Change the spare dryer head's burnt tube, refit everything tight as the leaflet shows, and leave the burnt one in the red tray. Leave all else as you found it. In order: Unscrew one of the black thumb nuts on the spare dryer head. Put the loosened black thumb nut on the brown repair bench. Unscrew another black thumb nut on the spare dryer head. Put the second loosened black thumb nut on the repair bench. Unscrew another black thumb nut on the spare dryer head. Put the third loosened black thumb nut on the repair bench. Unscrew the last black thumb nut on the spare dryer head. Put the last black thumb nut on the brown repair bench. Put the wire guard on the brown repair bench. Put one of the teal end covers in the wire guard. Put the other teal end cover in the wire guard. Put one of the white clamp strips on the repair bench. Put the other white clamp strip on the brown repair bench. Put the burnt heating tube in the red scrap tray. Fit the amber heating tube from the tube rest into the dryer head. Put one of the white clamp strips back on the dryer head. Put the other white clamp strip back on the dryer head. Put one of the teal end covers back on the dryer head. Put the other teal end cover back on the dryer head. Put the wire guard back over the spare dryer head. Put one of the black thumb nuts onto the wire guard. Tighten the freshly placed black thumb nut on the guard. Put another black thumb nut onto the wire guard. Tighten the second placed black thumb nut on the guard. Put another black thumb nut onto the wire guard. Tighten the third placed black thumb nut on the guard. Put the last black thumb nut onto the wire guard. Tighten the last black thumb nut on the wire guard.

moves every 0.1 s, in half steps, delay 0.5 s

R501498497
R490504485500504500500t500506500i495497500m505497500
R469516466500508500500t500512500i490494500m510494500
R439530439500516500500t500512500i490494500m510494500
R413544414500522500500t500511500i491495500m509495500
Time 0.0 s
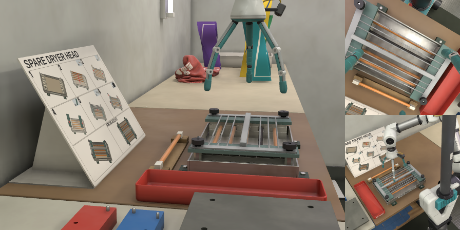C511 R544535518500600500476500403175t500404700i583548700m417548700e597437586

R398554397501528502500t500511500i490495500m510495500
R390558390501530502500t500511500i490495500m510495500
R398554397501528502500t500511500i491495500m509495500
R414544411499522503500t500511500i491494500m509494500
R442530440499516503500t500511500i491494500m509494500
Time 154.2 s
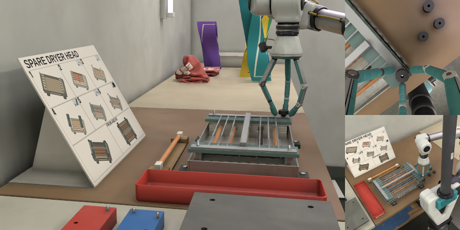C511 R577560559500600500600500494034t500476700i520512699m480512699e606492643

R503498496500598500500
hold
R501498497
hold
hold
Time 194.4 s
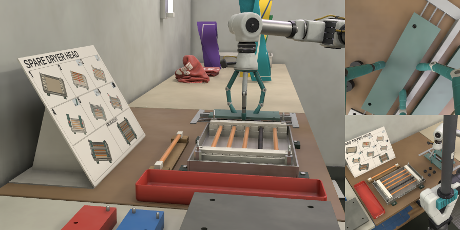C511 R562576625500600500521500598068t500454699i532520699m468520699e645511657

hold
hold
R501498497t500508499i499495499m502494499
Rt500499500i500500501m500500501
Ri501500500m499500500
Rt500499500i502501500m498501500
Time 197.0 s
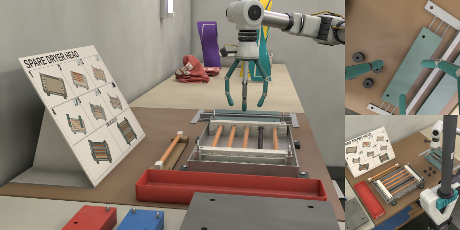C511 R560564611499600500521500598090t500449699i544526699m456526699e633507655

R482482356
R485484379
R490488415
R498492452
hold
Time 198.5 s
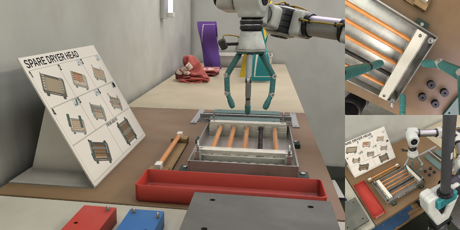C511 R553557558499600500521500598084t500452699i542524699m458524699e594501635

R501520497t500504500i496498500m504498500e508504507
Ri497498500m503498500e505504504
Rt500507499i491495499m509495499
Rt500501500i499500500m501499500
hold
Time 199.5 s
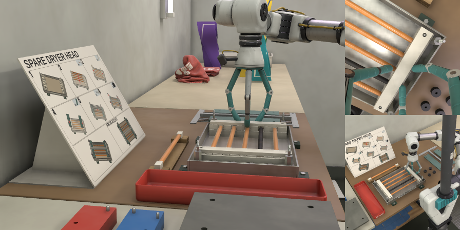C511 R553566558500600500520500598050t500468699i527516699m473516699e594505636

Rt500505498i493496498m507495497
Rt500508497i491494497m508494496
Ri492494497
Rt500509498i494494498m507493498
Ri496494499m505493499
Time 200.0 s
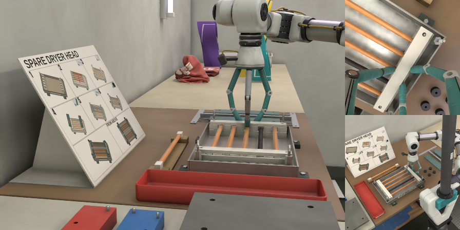C511 R553566558500600500520500598035t500476700i520513700m480513700e594505636

Ri496493499
Rt500508498
hold
hold
Ri496492498m504492498
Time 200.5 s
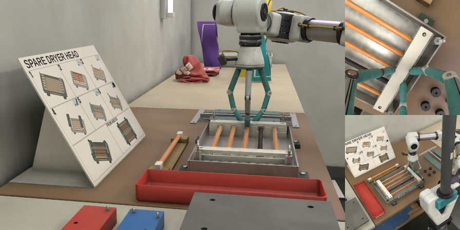C511 R553566558500600500520500598030t500477699i517512698m483512698e594505636

R501488497
R503476496
R500454500
R498428505
R486422530i497493498m503492498
R472432568
R456470603
R447514624i498493499m503493499
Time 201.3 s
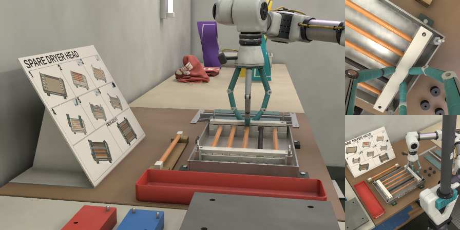C511 R553564558500600500520500598030t500476699i517511699m483511699e594503636

R445552629e559532541
R443572630e554534535
R444580628e546534528
R446582627e539534523
R449574616501500502500
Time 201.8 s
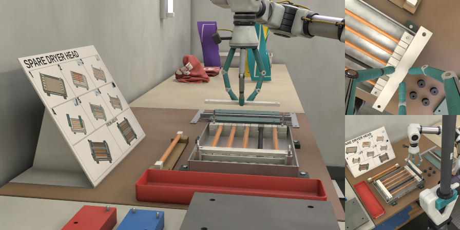C511 R547553570500600499521501598030t500476699i517510699m482510699e601501641

R458562598
R472542568
R485522537
hold
hold
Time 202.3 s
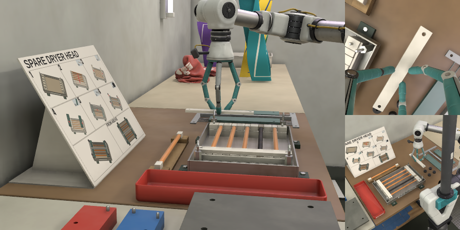C511 R535568597501600499521501598030t500476699i517510699m482510699e609508646

hold
hold
R501506497
R501516497
R501520497499500498500
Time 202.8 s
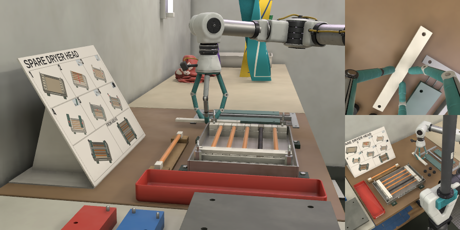C511 R530576609500600499521501598030t500476699i517510699m482510699e611510647

R501518497
hold
hold
hold
Rt500505499i499496499m501496499
Rt500501500i499500500m500500501
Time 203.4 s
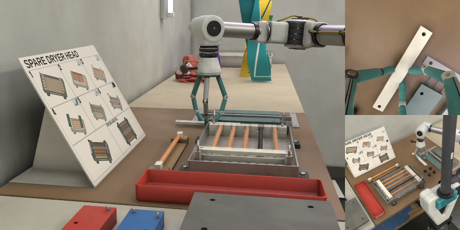C511 R530579609500600499521501598030t500476699i517510699m482510699e610511647

Rt500499500i501501500m499501500
Rt500499500i502501500m498501500
R502500499t500498500i503501500m497501500
Rt500498499i504502500m496502500
Rt500491500i511506501m488506501
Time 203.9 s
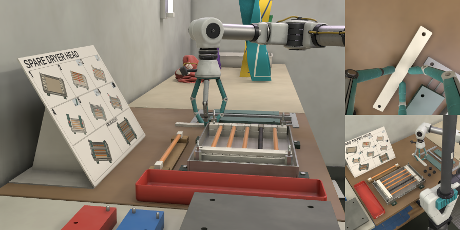C511 R530579609500600499521501598031t500475699i517510699m482510699e610511647

Rt500490500i513507501m487507501
Rt500495501i513507501m487507501
Rt500501500i510505501m491505500
hold
hold
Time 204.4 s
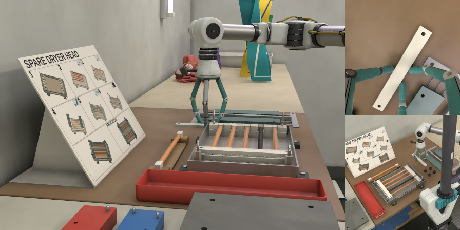C511 R530580609500600499520501598039t500470699i521512698m479512699e610511647

R502486499m500500501
R502462499m504498500
R501424493i500500501m505497500
R501386484i496498500m505498500
R504368460i495497500
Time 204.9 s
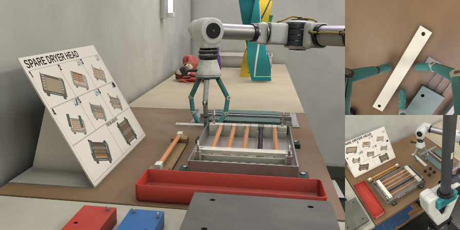C511 R530579609500600499521501598061t500466699i532518699m465520699e610511647

R506370427502500499500i496498499
R509398390e452454468
R511436359e441464460
R514470342
R514492335
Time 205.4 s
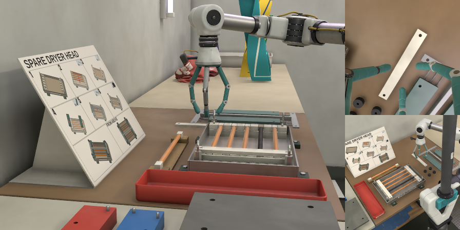C511 R530564607500600499521501598056t500466699i531518700m471517700e609506646

R513502332
R514506331
R514508331
R515508333
R515508333e423492407
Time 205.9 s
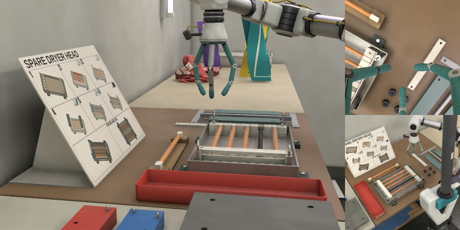C511 R532551580501600500521500598055t500466699i529517699m471517700e596499637

R514508331
R514508331499500503500
R514508331
R514508333
R514508333
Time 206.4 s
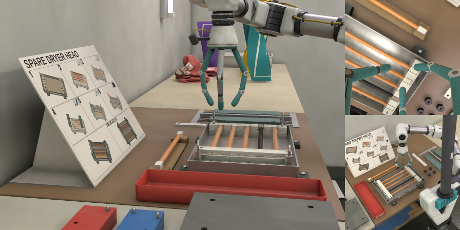C511 R535553545501600500521500598055t500466699i529517699m471517700e579498620

R514508347
R512506370
R509504408
R505502448
hold
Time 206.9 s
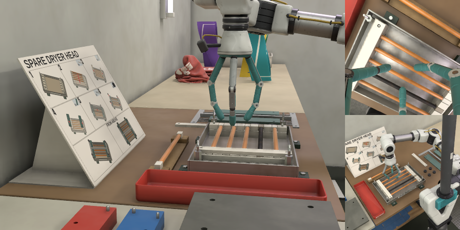C511 R538555510500600500521500598055t500466699i529517699m471517700e565496594

hold
hold
R504514498
R504532498
R504540498
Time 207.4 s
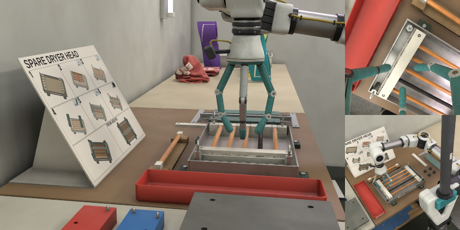C511 R539556492500600500521500598055t500466699i529517699m471517700e561495578

R501540497
R501534497
R501530497
R503520496
hold
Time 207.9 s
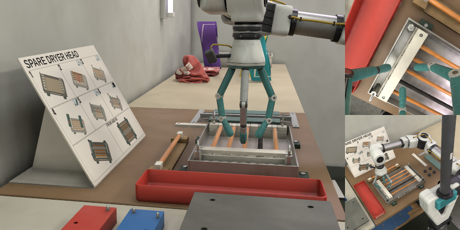C511 R539560492500600499521501598055t500466699i529517699m471517700e560498579

hold
hold
hold
Rt500505500i496498500m505497500
Rt500511500i491495500m510494500
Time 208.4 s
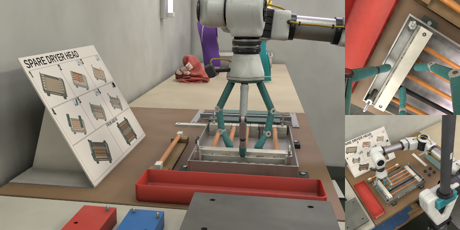C511 R539566492500600499521501598055t500466699i529517699m471517700e560501579

Rt500512500i490494500m510493500
Rt500505500i491495500m504497500
Ri501500500m505497499
Rt500504499i497497499m506496498
Rt500509497i493494497m511493496
Rt500510498i490493497m509493497
Rm508492497
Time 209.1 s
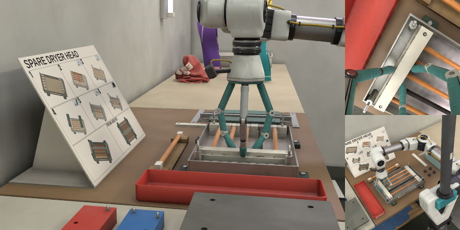C511 R539566492500600499521501598036t500477700i521513699m479513700e560501579

Rt500509498i493493498m505492498
Ri495493498
Ri496493498
hold
hold
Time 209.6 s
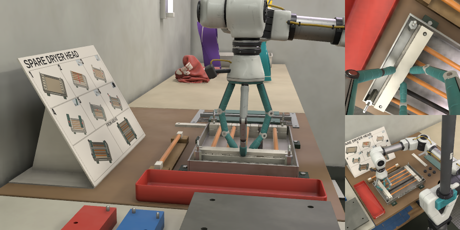C511 R539566492500600499521501598030t500478699i518512699m483512699e560501579

Ri496492498m504491498
hold
R501490497
R501478497
R501460502i497492498m503491498
R499442512
R497434542
R493436582
R490450617i498493499
R487468641
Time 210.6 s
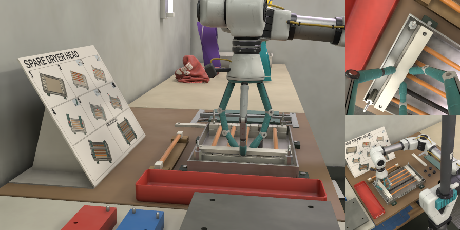C511 R539564492500600499521501598030t500477699i517511699m483511699e560499579

R487484650
R486494653
R486498653
R486500653
R486500653
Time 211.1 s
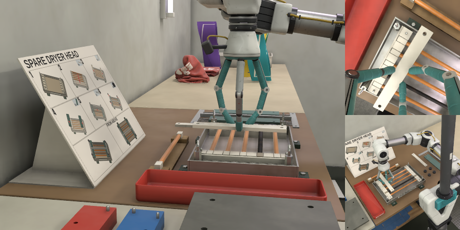C511 R537553506500600499521501598030t500476700i518511699m483511699e565495594

R486502653e573510595
R486500653e577508589
R486500653e578510582
R487502650e575512572
R487510646e570518563
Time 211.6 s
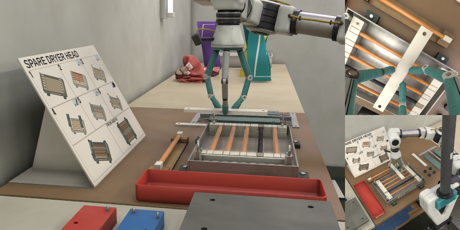C511 R534552539499600499521501598030t500476700i518511699m483511699e578498618

R487524637e567522556
R488544621e557526545
R491564597
R494582568
R498588544
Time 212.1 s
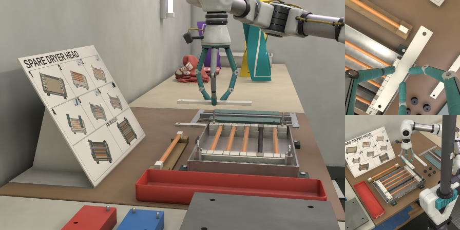C511 R530553571500600499521501598030t500476700i518511699m483511699e593500635

R498584523
R500564509
hold
hold
hold
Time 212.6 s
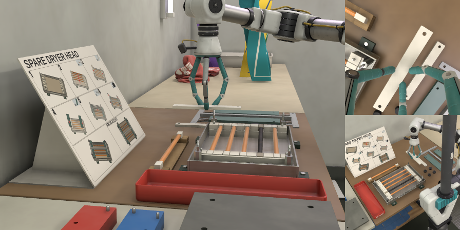C511 R528565593500600499521501598030t500476700i518511699m483511699e602506642

hold
R502508499496500502500
R502518499495500503500
R502522499495500503500
R502518499495500503500
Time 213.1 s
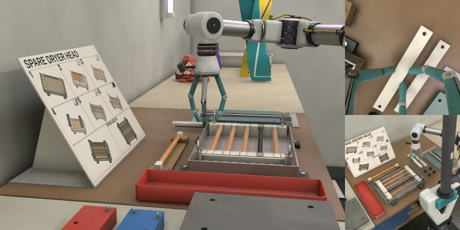C511 R527575596500600499521501598030t500476700i518511699m483510699e603510643

R504512498
hold
R501500497t500511497m503493499
hold
hold
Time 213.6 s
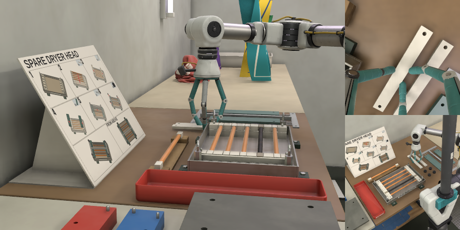C511 R527579596499600497521504598030t500476700i518511699m483510699e605512644

Rt500508498i499494499m502495500
Rt500503499i500498500m501498500
Rt500499500i501500500m499500500
Rt500499500i501501500m499501500
Rt500499500i502501500m498501500
Rt500498500i503502500m497502500
Rt500495500i507504501m492504501
Rt500492500i512506501m487507501
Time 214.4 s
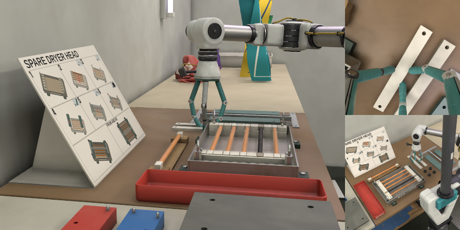C511 R527579596498600496521505598032t500475700i518511699m483511699e605512644

Rt500495499i513507501m486507501
Rt500498500i512506501m487506502
Ri508504501m491505502
hold
R504498498
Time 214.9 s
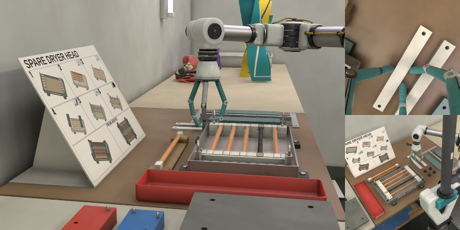C511 R527579596498600496521505598043t500469700i523514699m478513698e605512644

R504480498i501500501
R503456496i499500501
R503418492i496498500m500499500
R505388484500506500500i495498500m505497500
R514376461501528497500i496498499m506497499e482446487
R524384434501554497500
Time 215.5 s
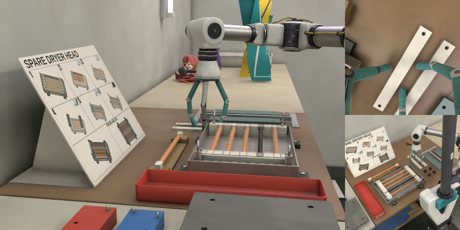C511 R527579596498600496521505598060t500467700i534519700m468518699e605512644

R535414401503572496500
R543448377503580496500
R548482361502582495500
R550502355500584496500
R551514355501584497500e446490456
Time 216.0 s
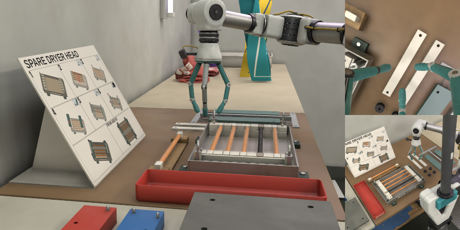C511 R529561592498600496529505596056t500467700i530517700m470517700e603503642

R552518356501584497500e442488449
R552518356501584497500
R551520355501584497500
R550518357501584497500
R549518363501580497500
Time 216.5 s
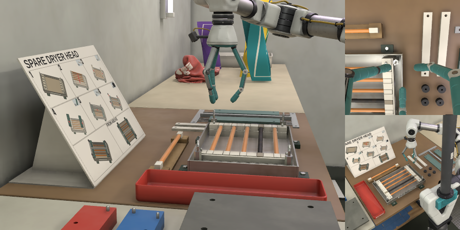C511 R538553567499600498576502565055t500467700i529517699m471517699e592499634

R543514381500570500500
R535512406500556500500
R522506442500536500500
R512502471
hold
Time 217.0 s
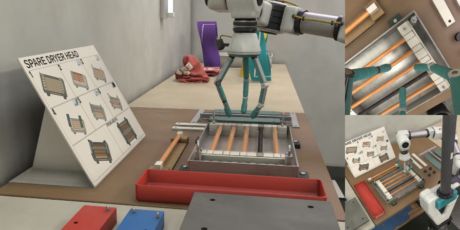C511 R548558537499600500599501511055t500467700i529517699m471517699e577496618

hold
hold
hold
Rt500503501i502501500m498501500
hold
